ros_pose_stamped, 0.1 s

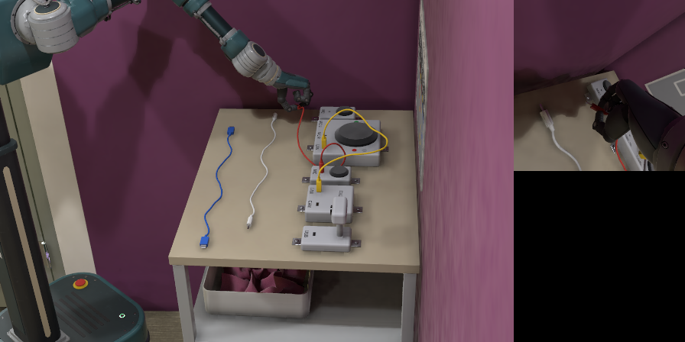R 616 -416 848, 6 -21 -98, 93 -35 13, 0, tips 17 36 105, 19 56 107, 7 45 63, -10 42 56, -22 42 51. Base. Camera -860 -1865 1981, 56 63 -54, 72 -70 -6
pose: {position: {x: 0.6160, y: -0.4161, z: 0.8480}, orientation: {x: 0.820, y: 0.562, z: -0.033, w: 0.103}}
gripper: {position: 0.0000}
thumb: {thumb_x: 0.0166, thumb_y: 0.0362, thumb_z: 0.1052}
index: {index_x: 0.0188, index_y: 0.0558, index_z: 0.1074}
middle: {middle_x: 0.0067, middle_y: 0.0447, middle_z: 0.0631}
ring: {ring_x: -0.0100, ring_y: 0.0421, ring_z: 0.0565}
little: {little_x: -0.0217, little_y: 0.0417, little_z: 0.0515}
base: {forward: 0.0000, left: 0.0000, turn_left: 0.000}

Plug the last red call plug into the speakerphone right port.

pose: {position: {x: 0.6066, y: -0.4417, z: 0.8636}, orientation: {x: 0.761, y: 0.622, z: -0.069, w: 0.171}}
thumb: {thumb_x: 0.0207, thumb_y: 0.0559, thumb_z: 0.0930}
index: {index_x: 0.0228, index_y: 0.0377, index_z: 0.0946}
middle: {middle_x: 0.0066, middle_y: 0.0447, middle_z: 0.0635}
ring: {ring_x: -0.0106, ring_y: 0.0417, ring_z: 0.0569}
little: {little_x: -0.0209, little_y: 0.0409, little_z: 0.0522}
